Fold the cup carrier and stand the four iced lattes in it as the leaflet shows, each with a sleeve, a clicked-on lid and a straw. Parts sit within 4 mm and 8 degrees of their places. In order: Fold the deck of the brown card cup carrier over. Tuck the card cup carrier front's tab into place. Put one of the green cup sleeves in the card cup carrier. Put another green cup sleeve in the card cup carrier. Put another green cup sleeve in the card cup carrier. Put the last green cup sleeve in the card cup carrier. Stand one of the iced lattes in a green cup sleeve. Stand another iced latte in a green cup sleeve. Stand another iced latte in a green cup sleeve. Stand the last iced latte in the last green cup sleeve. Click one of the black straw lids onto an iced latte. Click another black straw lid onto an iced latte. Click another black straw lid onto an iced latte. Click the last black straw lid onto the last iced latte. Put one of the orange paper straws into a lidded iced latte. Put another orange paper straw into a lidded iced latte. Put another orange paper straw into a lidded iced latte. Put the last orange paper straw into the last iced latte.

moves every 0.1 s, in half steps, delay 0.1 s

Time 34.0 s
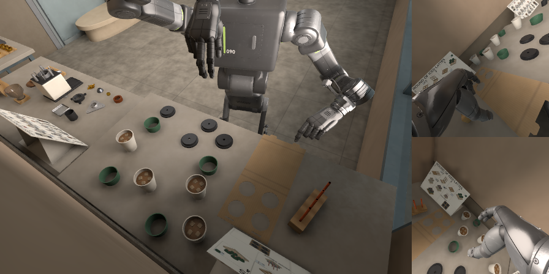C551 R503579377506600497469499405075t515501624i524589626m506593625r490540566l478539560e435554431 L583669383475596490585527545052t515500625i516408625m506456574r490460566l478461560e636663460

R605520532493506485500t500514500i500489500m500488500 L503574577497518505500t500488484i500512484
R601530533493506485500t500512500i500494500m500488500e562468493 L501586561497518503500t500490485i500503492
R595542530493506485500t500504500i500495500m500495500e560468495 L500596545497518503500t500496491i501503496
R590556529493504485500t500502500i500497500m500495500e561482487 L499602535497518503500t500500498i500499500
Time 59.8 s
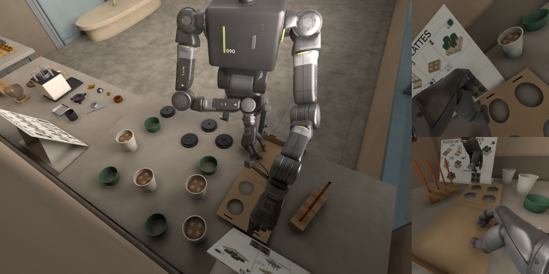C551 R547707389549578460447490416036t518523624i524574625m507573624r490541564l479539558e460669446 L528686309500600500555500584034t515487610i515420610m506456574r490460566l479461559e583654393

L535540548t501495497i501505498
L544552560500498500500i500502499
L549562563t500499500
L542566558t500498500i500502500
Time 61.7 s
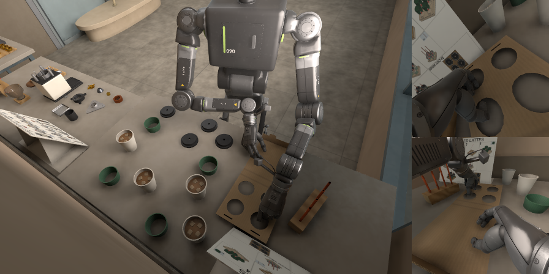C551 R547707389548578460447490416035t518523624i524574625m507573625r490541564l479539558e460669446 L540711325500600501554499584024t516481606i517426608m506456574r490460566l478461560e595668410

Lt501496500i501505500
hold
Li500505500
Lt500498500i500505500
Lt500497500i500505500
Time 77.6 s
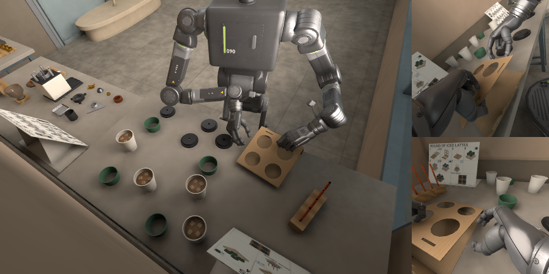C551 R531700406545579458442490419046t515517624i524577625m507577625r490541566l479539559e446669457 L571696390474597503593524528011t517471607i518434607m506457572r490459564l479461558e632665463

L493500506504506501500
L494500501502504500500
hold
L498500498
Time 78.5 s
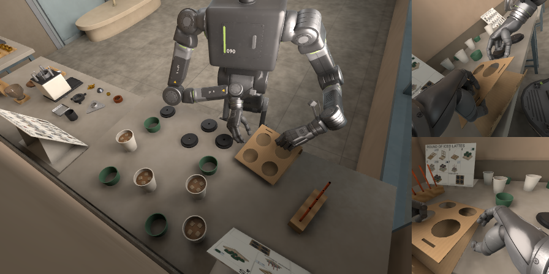C551 R530699408543579457440490421048t515516624i524578625m507578625r490541566l479539559e447670457 L570697392474596508594524524011t517471607i518434607m506457572r490459564l479461558e633665461

R471438461517486529500e495468440 L494498501500504498500
R482446445517480531500e505462429 L495498503500506498500
R495466429517478531500e514460425 L495498503500508500500
R514492413517476531500t500499500e524458425 L497500503500508500500
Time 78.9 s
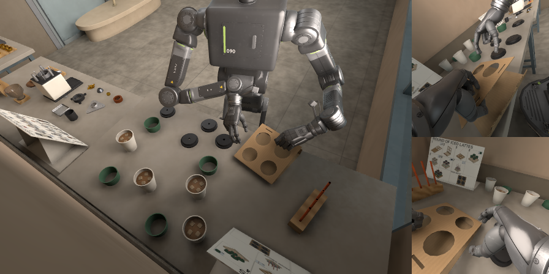C551 R526689402532589468449488415069t515505624i524589625m507589625r490541566l479539559e446664446 L570697392475596509595523521011t517471607i518434607m506457572r490459564l479461558e633665461

R526510402517474529500e535458427 L497500503500506500500
R530522403516474525500e539462434 L495500505500506500500
R527528410515476521500e539466444 L495498505500506500500
R521544436509484514500e532482468 L495498503
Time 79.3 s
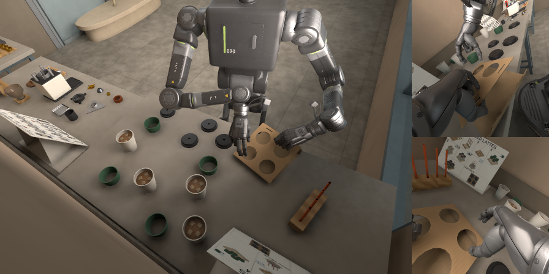C551 R529690384517597483467490406070t515504624i524589625m507589625r490541566l479539559e452656432 L569697393474596510596524517011t517471607i518434607m506457572r490459564l479461558e634665460

R510558463504490509500 L497498503500504498500
R503570487 L497500503
R499568496 L497498503500504500500
R498554500 L497498503
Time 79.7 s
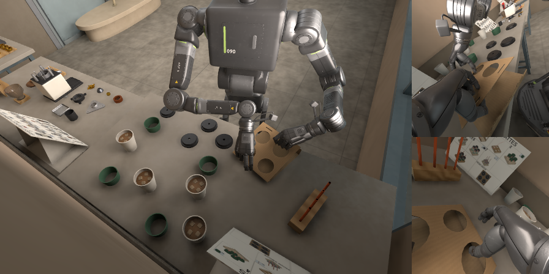C551 R532700375510599490476492403070t515504624i524589625m507589625r490541566l479539559e457655429 L569697394475596510596524514011t517471607i518434607m506457572r490459564l479461558e634664459

R498538502500498498500 L497498503500504500500
R502520500500492498500
R502518502502486500500e491494496 L498500500
R502516500502482502500
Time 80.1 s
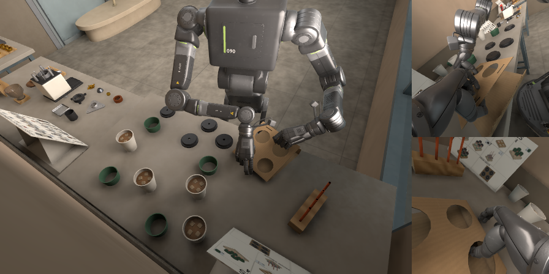C551 R533706375512599490478493403070t513504624i524589625m507589625r490541566l479539559e457657431 L568696394475596510596524512011t517472607i518434607m506457572r490459564l479461558e634664458

R502516500500482502500t503501501
R502514502494482501500
R501512504487480499500t503502501 L500498500498498498500
R501512506485478499500 L500496502494498499500
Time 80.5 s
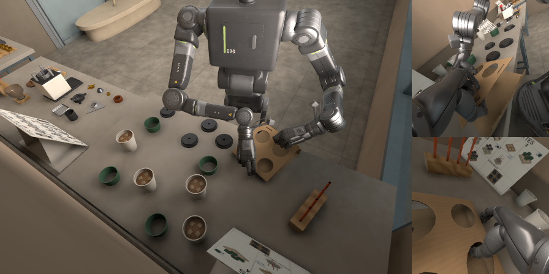C551 R534707375512599493490494401071t514503624i524589625m507589625r490541566l479539559e455654429 L569697394475596511596524512011t517472607i518434607m506457572r490459564l479461558e634664458

R503512505485478499500t503502500 L501496506491498498500
R505512505485478499500t502503500 L502496508489498498500
R507512505485478499500t501503500 L504498509489498498500
Rt500504501i502500500 L502498510492498500500
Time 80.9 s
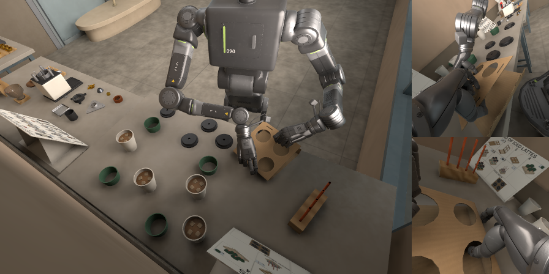C551 R535706375514598488504487401072t517502624i522589625m507589625r490541566l479539559e451653429 L569696395475597505596524512011t517472607i518434607m506457572r490459564l479461558e634664462

R503514503492492500500t499504501i503499500 L501500506494498499500
Rt498504501 L498500502
Ri504500500
Rt497504500
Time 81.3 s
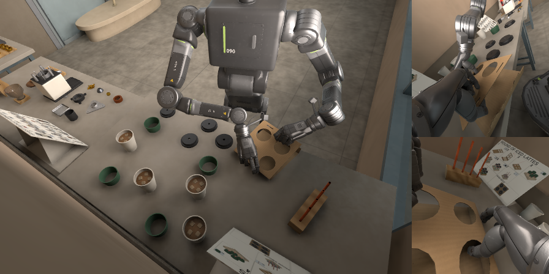C551 R536706375515598486510484402071t518503624i522589625m507589625r490541566l479539559e450653429 L570696396475597500596525512011t517472607i518434607m506457572r490459564l479461558e634663466

Rt496505500
hold
Rt495505501
hold
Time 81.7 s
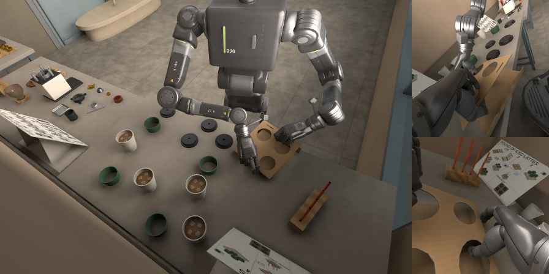C551 R536706375516598486510484402071t517503624i523589625m507589625r490541566l479539559e450653430 L570696396475597500596525512011t517472607i518434607m506457572r490459564l479461558e634663466

R500510500498498500500t495505501i503500501
R498500500498500500500t495505500e499496496
R495494503498504500500t494505500i504499501
R492492508498514498500t498503500i501497500m500498500r500500499
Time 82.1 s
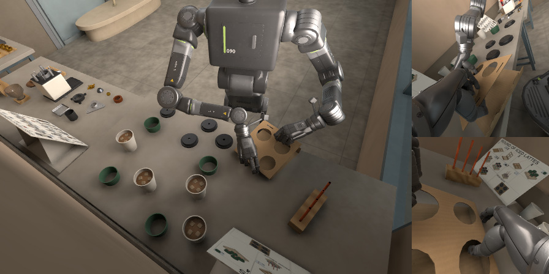C551 R535705375515598487509485402069t516505625i524590626m507589625r490541566l479539559e450652429 L570696396475597500596525512011t517472607i518434607m506457572r490459564l479461558e634663466

R487494517500522498500t502507500i498493500m499494500r500500497l500500498
R485496524500530500500t503511500i498491500m499492500
R485496524500532500500t502506500i499495500m500496500r500500497l501500497
R484498522500532500500t501491499i500504499m500505500r500500502l500500501
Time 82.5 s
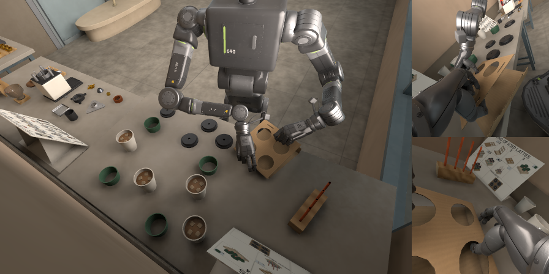C551 R533705378514598485496485401057t514513625i524585626m506584625r490541564l479540558e451655431 L570696396475597500596525512011t517472607i518434607m506457572r490459564l479461558e634663466

R485504518500524500500i500507499r500500502
R490510512i500505499m500506500
R497514505500500500500i500502500r500500501l500500501
R500516502500490500500e493494497
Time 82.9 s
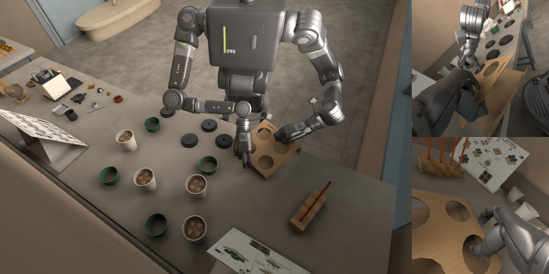C551 R531705381511598483480485403069t515505624i524589625m506588625r490540565l478539559e454659434 L570696396475597501596525512011t517472607i518434607m506457572r490459564l479461558e634663466

R502516500500484500500
R504516499498478502500t500499501 Lt500504500i498491500
R502516500498478502500 Lt499510499
R502516500498482500500 Li499492500
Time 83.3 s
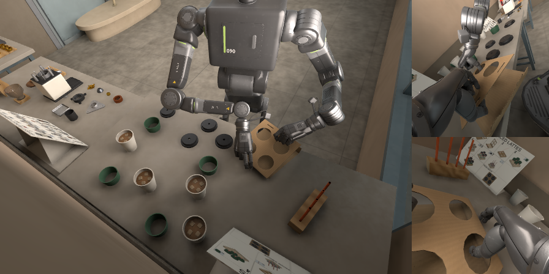C551 R532706382513598484489485402070t515505624i524590625m506589625r490540566l478539559e452657433 L570696396475597500596525512012t517472607i517432607m506457572r490459564l479461558e634663466

R500516500498490500500 Lt500503499i500501500m500500502r500500502l500500502
Rt500498500i501499500 Lt500503500i500498500
hold
Rt499498500
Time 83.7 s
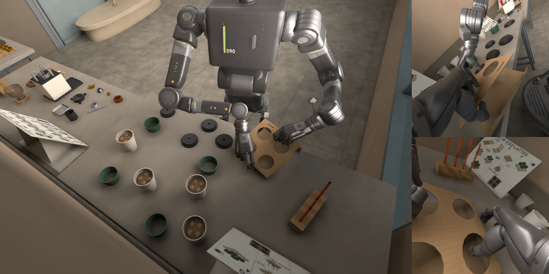C551 R533706381514598485496486401070t516505625i523590625m506589625r490540566l478539559e450656433 L570696397475597500596525512023t516480606i516426607m506457574r490460566l479461559e634663466

hold
R498500498500500500500i502498500
hold
hold
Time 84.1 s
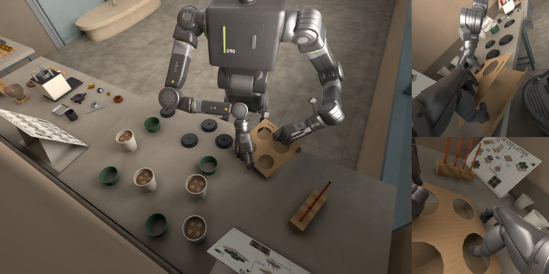C551 R533706381513598486496487401070t516505625i523590625m506589625r490540566l478539559e450656432 L570696396475597500596525512027t516482606i516423607m506457574r490459566l479461560e634663466

Rt500501500
R498500500i500500501
R498502500
R498510502496498501500i499500500
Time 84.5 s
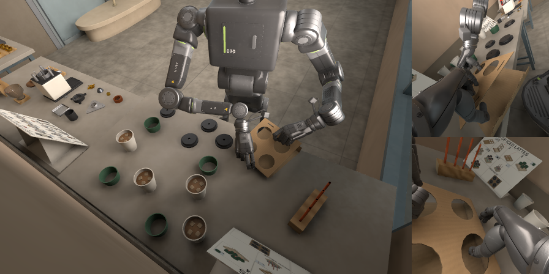C551 R533706381514598486496486401071t515503625i525589626m506589625r490540566l478539559e450656433 L570696396475597501596525512027t516482606i516423607m506457574r490459566l479461560e634663466

R499516504i499500500
R497518505496498501500t500502500
hold
Rt501501500
